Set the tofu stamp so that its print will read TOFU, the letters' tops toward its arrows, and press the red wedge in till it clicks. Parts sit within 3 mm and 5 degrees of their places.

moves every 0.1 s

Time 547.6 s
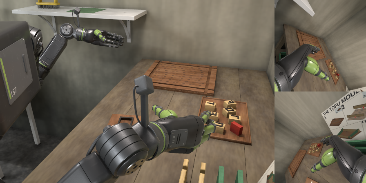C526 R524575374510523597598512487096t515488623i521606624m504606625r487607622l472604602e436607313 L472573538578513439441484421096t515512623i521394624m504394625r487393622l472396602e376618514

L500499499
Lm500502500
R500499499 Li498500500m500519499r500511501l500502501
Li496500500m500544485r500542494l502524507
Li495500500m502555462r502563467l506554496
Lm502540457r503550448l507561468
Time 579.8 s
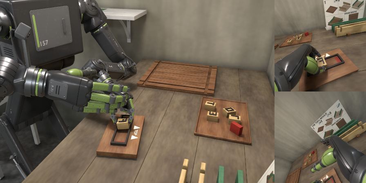C526 R481562387567523571570512430096t515488623i521606624m504606625r487607622l472604602e374593393 L486620439507586449402516513021t516478625i514429625m506455563r490457556l478458550e485608534

L499500502501499503500
L501501502501500507500
L502503504501500508500
L503503505501500508500e505497506
L503503505501500507500
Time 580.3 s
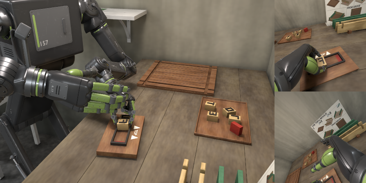C526 R481562387567523571570512430096t515488623i521606624m504606625r487607622l472604602e374593393 L487621440498587451401505513021t515478624i515429625m506455563r490457556l478458550e485608535

L503502505500500505500
L502501505
L501500504500500501500
L501500503
hold
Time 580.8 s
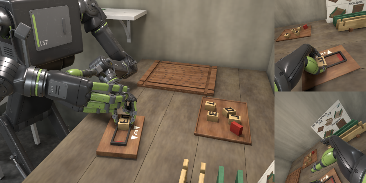C526 R481562387567523571570512430096t515488623i521606624m504606625r487607622l472604602e374593393 L487622441494587452401500513021t516478625i515429625m506455563r490457556l478458550e486608537

L500500502
hold
Lt500479495
hold
Lt500484496i502516496
Lt500495499i501505499
Lt500501500i500499500
Lt500503500i500497500
Lt500505500i500495500
Lt500505500i500494500m500501505r500502504l500501503
Lt499503500i500496500m500502507r500501504
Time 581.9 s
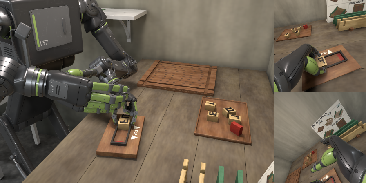C526 R481562387567523571570512430096t515488623i521606624m504606625r487607622l472604602e374593393 L487623441494587452401500513029t516484625i515424625m506455564r490458557l478459551e486608537

Lt499500500i500499500m500502507r500502507l501502506
L500497501t499502500i500497500m500500506l501501503
L500491501t500502500m500500504r500500504
L501484502i500498500m500500503r500500502l500500502
L508479504500499500500r500500502
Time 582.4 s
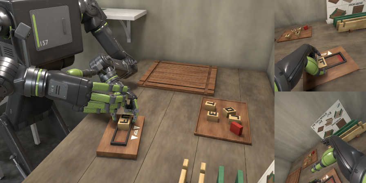C526 R481562387567523571570512430096t515488623i521606624m504606625r487607622l472604602e374593393 L488619442494587452401500513033t515486625i515420625m506457573r490459564l478460556e486607536

L519477506500498500500r500500502
L535482510500496500500l501500502e517488507
L548489514500495500500e519486516
L556492516500494500500e518485520
L559493517500493500500e517485519
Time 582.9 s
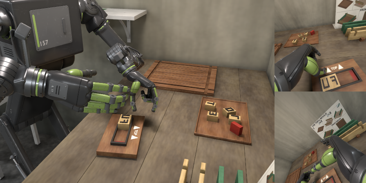C526 R481562387567523571570512430096t515488623i521606624m504606625r487607622l472604602e374593393 L508611447498587452400500505033t515487625i515420625m506457574r490459566l479461559e495601541

L560494517500493500500e515485517
L560495517500493500500e513485515
L559497517500493499500e511486513
L560500517500493499500e510488510
L559503516500494500500e509489506
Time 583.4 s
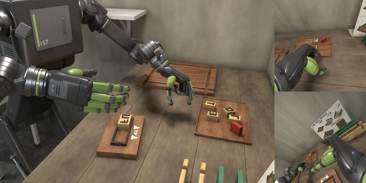C526 R481562387567523571570512430096t515488623i521606624m504606625r487607622l472604602e374593393 L542610455504588452400500492033t515487625i515420625m506457574r490459566l479461559e502593549

L559505516500493500500e509490502
L558507516500493499500e508491498
L558509516500493499500e507491495
L554509516500494499500
L549509514500494499500
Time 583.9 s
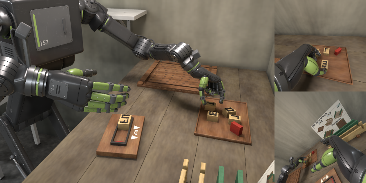C526 R481562387567523571570512430096t515488623i521606624m504606625r487607622l472604602e374593393 L574614464509588453402500481033t515487625i515420625m506457574r490459566l479461559e506588547

L541508511500495499500
L532506509500496499500
L522504506500497499500
L513502503500498500500
L505501502
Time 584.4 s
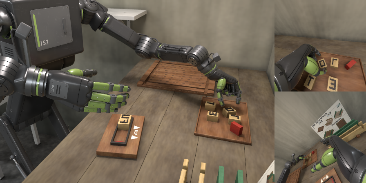C526 R481562387567523571570512430096t515488623i521606624m504606625r487607622l472604602e374593393 L590618468512588453403500474033t515487625i515420625m506457574r490459566l479461559e509584542

L501499501
hold
L500499500
hold
hold
hold
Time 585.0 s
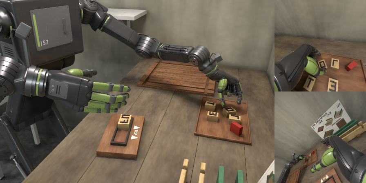C526 R481562387567523571570512430096t515488623i521606624m504606625r487607622l472604602e374593393 L591618468512588453403500474033t515487625i515420625m506457574r490459566l479461559e509584541

L498504500500499499500
L497509499
L498512499
L499511500
L499511501
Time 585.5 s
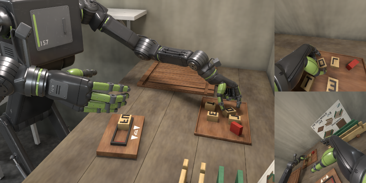C526 R481562387567523571570512430096t515488623i521606624m504606625r487607622l472604602e374593393 L591623468513588454404501473033t515487625i515420625m506457574r490459566l479461559e508586540

L499509501
L499505500
hold
hold
L499498501t500495500i500505500
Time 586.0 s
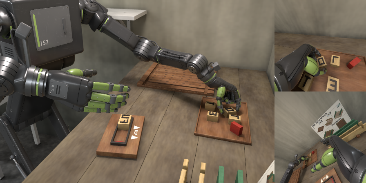C526 R481562387567523571570512430096t515488623i521606624m504606625r487607622l472604602e374593393 L591626467513588454404501473033t515486625i515420625m506457574r490459566l479461559e507587540

hold
Lt500495500i500505500
Lt500496500i500506500
Lt500496500
Lt500496500i500506500
Lt500497499i501504499
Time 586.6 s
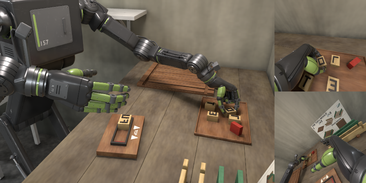C526 R481562387567523571570512430096t515488623i521606624m504606625r487607622l472604602e374593393 L591626468513588454404501473023t515480625i515428626m507457574r490459566l479461559e507587540

Lt500490498i501511498m500500498r500500498l500500499
Lt501482496i502518495m500500497r500500497l500500497
Lt502480495i503520495m500500497
Lt502479495i503520495m500500497r500500497l501500497
L499497501m500500497r500500497
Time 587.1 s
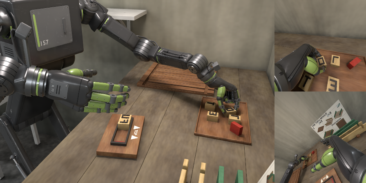C526 R481562387567523571570512430096t515488623i521606624m504606625r487607622l472604602e374593393 L591626468513588454404501473020t515479624i516429625m507457571r490460563l479460556e507587540

L499492501i502520494m500500497l501499498
L499484500m500500497r500500497l500500498
L497475499
L491470497500501500500m500500497r500499497l500500498e505492506
L476473492500503499500
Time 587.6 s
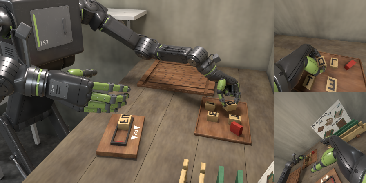C526 R481562387567523571570512430096t515488623i521606624m504606625r487607622l472604602e374593393 L589617467513587453404501474020t515479624i515430625m507457566r490459559l479460553e509585542

L460480487500504498500
L449486484500506498500m500499498r500499498l500499499
L444488482501506498500
L443489481501506498500e493509503
L443491481500507498500e494508500
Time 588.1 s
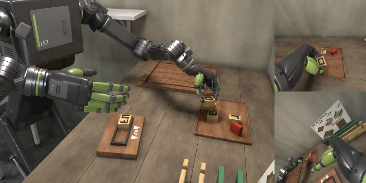C526 R481562387567523571570512430096t515488623i521606624m504606625r487607622l472604602e374593393 L563608458513587453402505483021t515479624i515430625m507456563r490458556l478459551e505589546

L443492481500507498500e493509496
L442494481500507498500e492511491
L442496480500507498500e491512487
L442499481500507498500e489513484
L442499481500507498500e488512482
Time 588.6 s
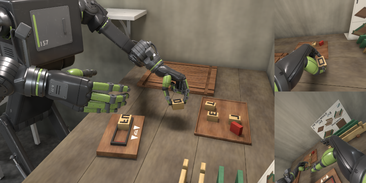C526 R481562387567523571570512430096t515488623i521606624m504606625r487607622l472604602e374593393 L532606448511587452401510495021t515479624i515430625m507456563r490458556l478459551e500596542

L443501481500506498500e487512480
L443504481500506498500e486513478
L444505482500507498500e484513478
L447505483500506498500e483512478
L451505484500506498500e484510479
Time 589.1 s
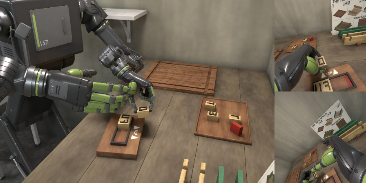C526 R481562387567523571570512430096t515488623i521606624m504606625r487607622l472604602e374593393 L501608437509586451401514507021t515479624i515430625m507456563r490458556l478459551e492602530

L459505487499505499500e485509482
L468504491499504499500e488507486
L479506495e491505492
L488507498500502500500
L495505499
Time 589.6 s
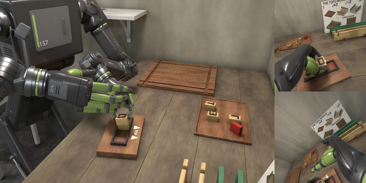C526 R481562387567523571570512430096t515488623i521606624m504606625r487607622l472604602e374593393 L486612432508586449402516513021t515479624i515430625m507456563r490458556l478459551e486606524

hold
hold
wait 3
L500499502
L501500503
hold
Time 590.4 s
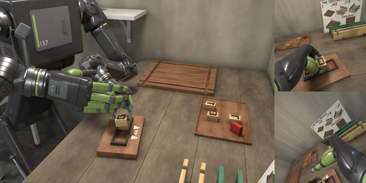C526 R481562387567523571570512430096t515488623i521606624m504606625r487607622l472604602e374593393 L486613432507586450402516514021t515479624i515430625m507456563r490458556l478459551e486606525

hold
hold
L500506500502499499500
L499512498503499498500
L499513499502499499500
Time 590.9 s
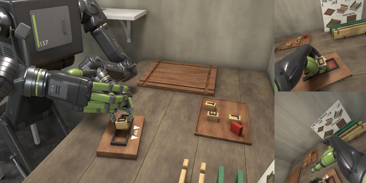C526 R481562387567523571570512430096t515488623i521606624m504606625r487607622l472604602e374593393 L486616432509587452402517513021t515479624i515430625m507456563r490458556l478459551e485607524

L500510501
L500507502
L500505502
L498503502
L497501502
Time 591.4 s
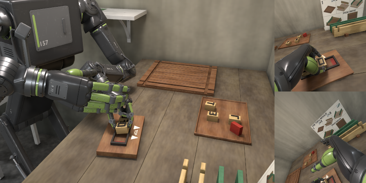C526 R481562387567523571570512430096t515488623i521606624m504606625r487607622l472604602e374593393 L486620432509587452402517513021t515479624i515430625m507456563r490458556l478459551e484608526

L498501502501500503500
L501501502501500507500
L503502502501500508500e503498502
L503503502501500508500
L503503503501500507500
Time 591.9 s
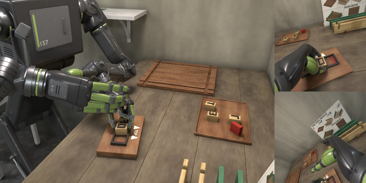C526 R481562387567523571570512430096t515488623i521606624m504606625r487607622l472604602e374593393 L486622432499589454401506513021t515479624i515430625m507456563r490458556l478459551e484607526

L503502505500500505500
L502500505
L501500504
L501500503
hold
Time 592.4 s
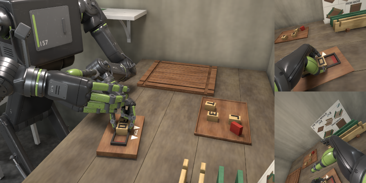C526 R481562387567523571570512430096t515488623i521606624m504606625r487607622l472604602e374593393 L486622433495589454401501513021t516479624i515430625m507456563r490458556l478459551e484608528

hold
Lt500489498i501510498
Lt499500500i500501500
Lt500502500i500498500
Lt500504500i500496500
L500500502t500504500i500495500
hold
Lt500501500m500501503r500501502l500500502
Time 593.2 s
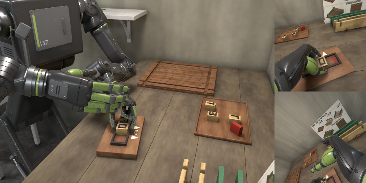C526 R481562387567523571570512430096t515488623i521606624m504606625r487607622l472604602e374593393 L487623434496589454401502513029t516485625i515425625m507456563r490458556l478459551e484608529

Lt499499500i500499500m500500506l500501504
L499495501t499502500i500496500m500501507r500501506l500501503
L500488501m500500506r500501504l501502503
L504481503m500500505l501501503
L510477506500501500500r500500502l501501503e512491498
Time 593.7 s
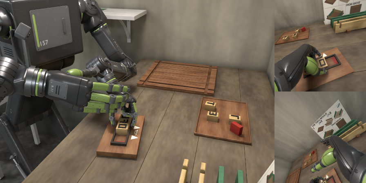C526 R481562387567523571570512430096t515488623i521606624m504606625r487607622l472604602e374593393 L487619434496589454401502513033t515486625i515421625m507457572r490460562l479461556e485607527

L521479512500502500500i500499500r500500502e518489510
L536486520500504501500r500500502l500500502e522488526
L546491526500505501500r500500502e523485538
L551492529499505500500r500500502e522482543
L552492529499505500500e519479543
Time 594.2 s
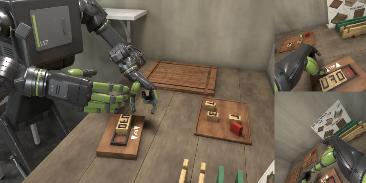C526 R481562387567523571570512430096t515488623i521606624m504606625r487607622l472604602e374593393 L507611445492589454402501520033t515487625i515420625m507456574r490460565l479461559e497599542

L553494529500505501500e516478541
L554496529499505501500e513477539
L553499529499505500500e509478536
L553502529499505500500e507478531
L553504529499505500500
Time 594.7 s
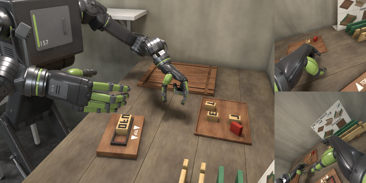C526 R481561387567523571570512430096t515488623i521606624m504606625r487607622l472604602e374593393 L536610460486588455404500530033t515487625i515420625m507456574r490460566l479461559e503587562

L553506529500504500500
L552508528500504500500
L549510527499505500500
L546510525499504500500
L539507521500503500500
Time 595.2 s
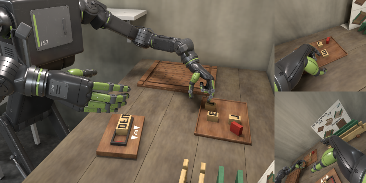C526 R481562387567523571570512430096t515488623i521606624m504606625r487607622l472604602e374593393 L564615474482588456407500538033t515487625i515420625m507456574r490460566l479461559e506580568

L531506517500503500500
L523504513500503499500
L515503509
L508501505
L502500502500500500500
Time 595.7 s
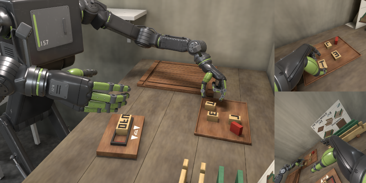C526 R481562387567523571570512430096t515488623i521606624m504606625r487607622l472604602e374593393 L576618481480588456409500541034t515487625i515420625m507456574r490460566l479461559e508579564

hold
L499499500
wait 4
L498498500
hold
L498499500
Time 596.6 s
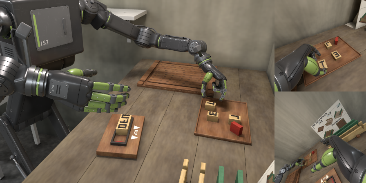C526 R481562387567523571570512430096t515488623i521606624m504606625r487607622l472604602e374593393 L576618481480588456409500541034t515487625i515420625m507456574r490460566l479461559e508579564

hold
hold
L498503500
L497508500
L497511500
L498511500
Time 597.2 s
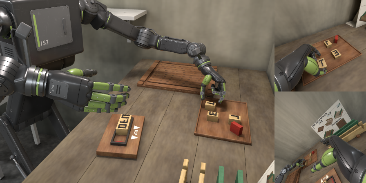C526 R481562387567523571570512430096t515488623i521606624m504606625r487607622l472604602e374593393 L576622480480588456409500541034t515487625i515420625m507456574r490460566l479461559e507580564

L499510500
L499508500
L499505501
L499501501
hold
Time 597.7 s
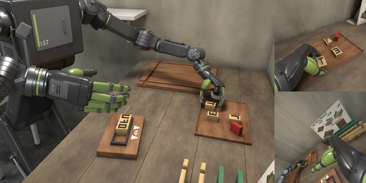C526 R481562387567523571570512430096t515488623i521606624m504606625r487607622l472604602e374593393 L576626481480588456409500541034t515487625i515420625m507456574r490460566l479461559e506582563

Lt500495500i500505500
hold
Lt500495500i500505500
Lt500496500i500505500
Lt500496500i500505500
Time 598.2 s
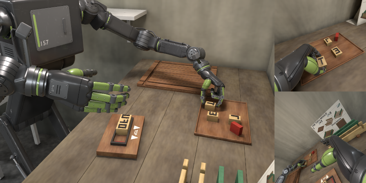C526 R481562387567523571570512430096t515488623i521606624m504606625r487607622l472604602e374593393 L576626480480588456409500541024t515481625i515427625m507456574r490460566l479461559e507582563

Lt500496500i500505500
Lt500499500i500501500
Lt500492498i501508498r500500499
Lt501485496i502515496m500500497r500500497l501500498
Lt502480495i503520495
Lm500500497r500500497l501499497
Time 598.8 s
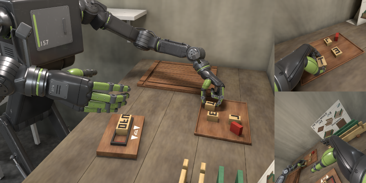C526 R481562387567523571570512430096t515488623i521606624m504606625r487607622l472604602e374593393 L576626480480588456409500541021t515479624i515429625m507456571r490460563l479461557e507582563

Lt501480495m500500497r500500497
Li502519495m500500497r500500497l500500498
Lm500500497r500500497l500500498
hold
L499497500t502480496m500500497r500499497l500499498
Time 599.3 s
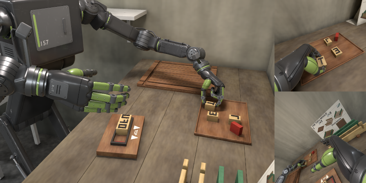C526 R481562387567523571570512430096t515488623i521606624m504606625r487607622l472604602e374593393 L576626480480588456409500541020t515478624i515429625m507456567r491460559l479460554e506582563

L499491500
L499482500m500500497l500499498
L495473498
L489468494499499499500m500499498r499499499l500499498
L474473484499498498500
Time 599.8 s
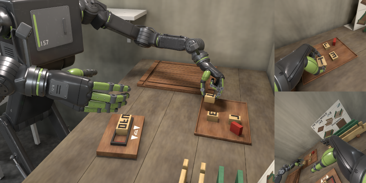C526 R481562387567523571570512430096t515488623i521606624m504606625r487607622l472604602e374593393 L572614478481588455408501540021t515478624i515429625m507456563r490459557l478459551e507579566

L458481475500497498500
L448486469499496498500r500498499e496505503
L445488467499495498500
L445489466499495498500
L445490466499495498500
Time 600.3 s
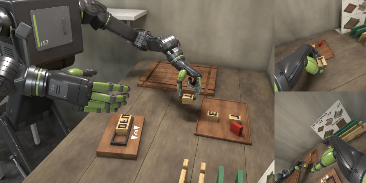C526 R481562387567523571570512430096t515488623i521606624m504606625r487607622l472604602e374593393 L544607461489588453406506532021t515478624i515429625m507455563r490457556l478458551e505583565

L445492467499495498500
L444495467499495497500
L444498466499495497500
L445500466499496497500e488522455
L445502467499496498500e485520453
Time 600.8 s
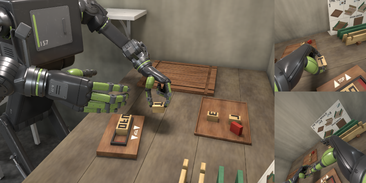C526 R481562387567523571570512430096t515488623i521606624m504606625r487607622l472604602e374593393 L515606442498587451403511523021t515478624i515429625m507455563r490457556l478458551e500596546

L445504467499495498500e480519451
L447505469500495497500
L451505471500496497500
L458505476500497498500
L467505481500497498500e481505471
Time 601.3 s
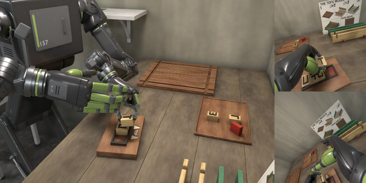C526 R481562387567523571570512430096t515488623i521606624m504606625r487607622l472604602e374593393 L489609427506587450402515515021t515478624i515429625m507455563r490457556l478458551e487605521

L478507488
L489508494
L495506499
hold
hold
L500499501
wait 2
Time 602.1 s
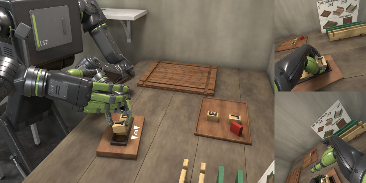C526 R481562387567523571570512430096t515488623i521606624m504606625r487607622l472604602e374593393 L484613424507587450402516514021t515478624i515429625m507455563r490457556l478458551e483606517

hold
hold
L501499502
L502499503
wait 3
L499506501500499500500
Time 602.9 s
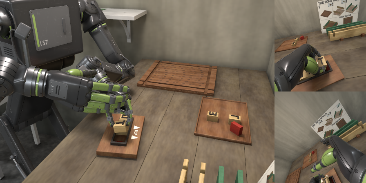C526 R481562387567523571570512430096t515488623i521606624m504606625r487607622l472604602e374593393 L485613424507587450402516514021t515478624i515429625m507455563r490457556l478458551e483606518

L498513501500498499500
L499514501t503480495
L499510501
L500507502
L500505502
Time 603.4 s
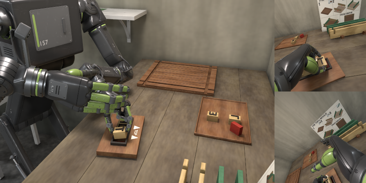C526 R481562387567523571570512430096t515488623i521606624m504606625r487607622l472604602e374593393 L485619424508587451402517513021t516478624i515429625m507455563r490457556l478458551e481608519

L499503502
L497501502500500501500
L498501502500500504500
L500501502500500507500
L502502502501500508500e504499501
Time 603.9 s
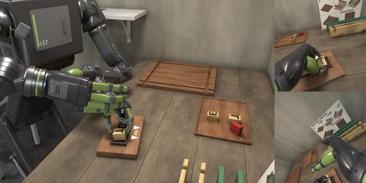C526 R481562387567523571570512430096t515488623i521606624m504606625r487607622l472604602e374593393 L484621424504587451401511512021t516478624i515429625m507455563r490457556l478458551e480608520

L503503502501500508500
L503503503501500506500
L503502505501500505500
L502501505
L501501504t500481495
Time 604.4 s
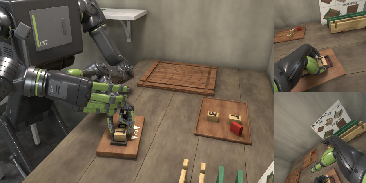C526 R481562387567523571570512430096t515488623i521606624m504606625r487607622l472604602e374593393 L485622425494588452401500513021t517478624i515429625m507455563r490457556l478458551e481608521

L501500503
L501501503
hold
hold
L500499501500500500500
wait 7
Lt500486497i502514497
Lt500496499i501504499
Lt500501500i500499500
Lt500503500i500497500
